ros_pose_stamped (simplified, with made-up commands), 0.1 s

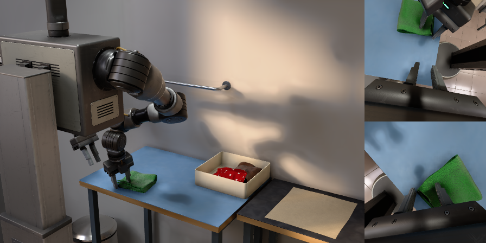R 341 43 820, 24 9 -97, 92 -35 20, 50. L 332 183 884, 0 -50 -87, -100 0 -1, 30. Base. Camera -898 -1089 1640, 79 53 -32, 56 -83 -1
right_pose: {position: {x: 0.3407, y: 0.0428, z: 0.8201}, orientation: {x: 0.812, y: 0.569, z: 0.127, w: 0.033}}
right_gripper: {position: 0.0495}
left_pose: {position: {x: 0.3324, y: 0.1828, z: 0.8845}, orientation: {x: 0.682, y: -0.684, z: 0.185, w: 0.181}}
left_gripper: {position: 0.0300}
base: {forward: 0.0000, left: 0.0000, turn_left: 0.000}

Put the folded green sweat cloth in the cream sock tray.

right_pose: {position: {x: 0.3428, y: 0.0416, z: 0.8180}, orientation: {x: 0.811, y: 0.568, z: 0.133, w: 0.040}}
right_gripper: {position: 0.0479}
left_pose: {position: {x: 0.3330, y: 0.1828, z: 0.8843}, orientation: {x: 0.682, y: -0.684, z: 0.185, w: 0.181}}
